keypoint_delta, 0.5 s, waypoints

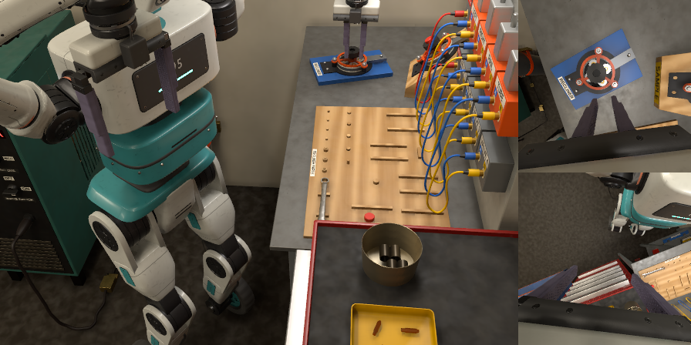R -223 504 697, 0 100 0, 63 0 77, 128. L 233 854 1491, 0 100 1, 98 0 -21, 33. Base. Camera 954, -5 66 75, 100 7 0

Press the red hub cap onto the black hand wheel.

R501500501 L497501454500501497500500497 B500500501
